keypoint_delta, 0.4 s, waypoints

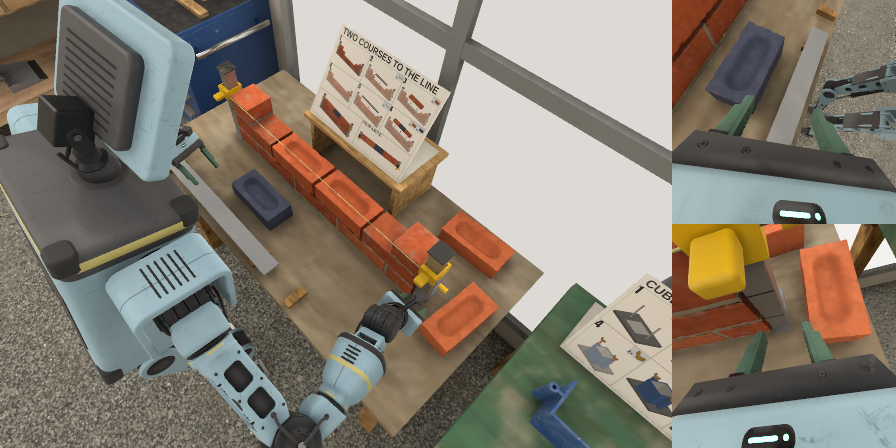R 209 1055 386, 52 71 47, 67 0 -74, 50. L -428 1024 821, 57 71 -42, -60 0 -80, 79. Base. Camera 1191, 0 85 52, 100 0 0

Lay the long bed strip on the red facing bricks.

R500500500500499501500500501 L511512477463500487493500461 B500500500
